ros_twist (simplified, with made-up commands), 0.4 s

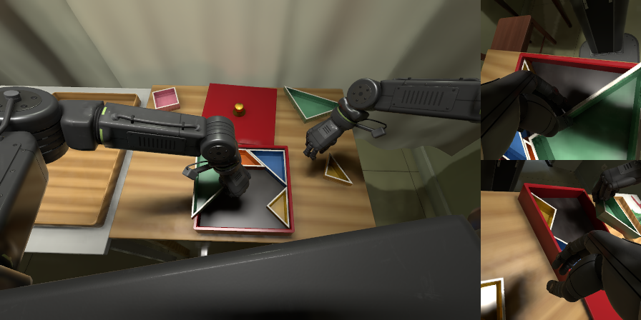R 403 -282 1002, 4 -10 -99, -29 95 -11, 16, tips 13 25 104, 19 54 105, 5 53 105, -9 33 56, -18 33 50. L 340 -8 1005, 31 27 -91, 68 60 41, 1, tips 13 -32 104, 20 -45 105, 6 -46 104, -9 -36 47, -18 -35 42. Base. Head -9 62. Camera 118 -12 1570, 46 -7 -88, -16 -99 0

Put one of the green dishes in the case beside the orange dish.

right_twist: {linear: {x: 0.000, y: 0.000, z: 0.000}, angular: {x: 0.00, y: 0.00, z: 0.00}}
right_gripper: {position: 0.016}
right_thumb: {thumb_x: 0.000, thumb_y: 0.000, thumb_z: 0.000}
right_index: {index_x: 0.000, index_y: 0.000, index_z: 0.000}
right_middle: {middle_x: 0.000, middle_y: 0.000, middle_z: 0.000}
right_ring: {ring_x: 0.000, ring_y: 0.000, ring_z: 0.000}
right_little: {little_x: 0.000, little_y: 0.000, little_z: 0.000}
left_twist: {linear: {x: -0.011, y: -0.010, z: -0.022}, angular: {x: 0.00, y: 0.00, z: -0.14}}
left_gripper: {position: 0.000}
left_thumb: {thumb_x: 0.000, thumb_y: 0.000, thumb_z: 0.000}
left_index: {index_x: 0.000, index_y: 0.000, index_z: 0.000}
left_middle: {middle_x: 0.000, middle_y: 0.000, middle_z: 0.000}
left_ring: {ring_x: 0.000, ring_y: 0.000, ring_z: 0.000}
left_little: {little_x: 0.000, little_y: 0.000, little_z: 0.000}
cmd_vel: {linear: {x: 0.000, y: 0.000}, angular: {z: 0.000}}
head: {pan: 0.00, tilt: 0.00}
